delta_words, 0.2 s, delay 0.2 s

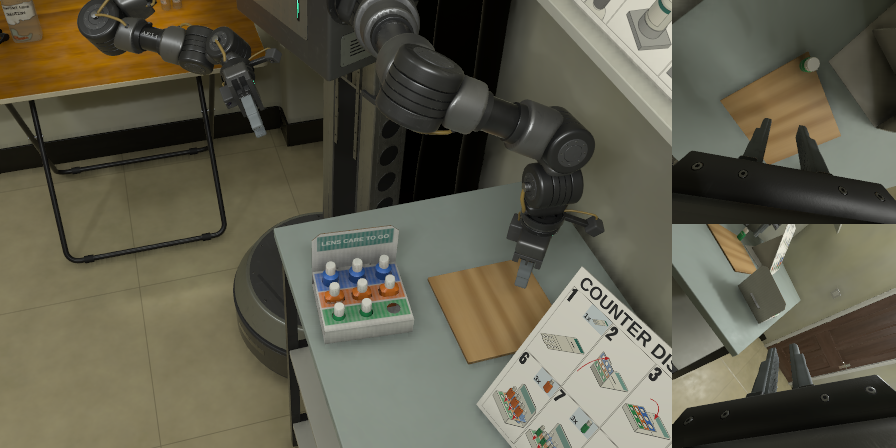R -137 922 1168, 34 26 -90, -19 -92 -34, 17. L 347 992 863, 0 100 0, -41 0 -91, 36. Base. Camera 1964, 1 71 70, 100 -2 0

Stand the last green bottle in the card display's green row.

R right 0 tipaway 0 L right 67 down 11 near 46 tipaway 0 B500500500
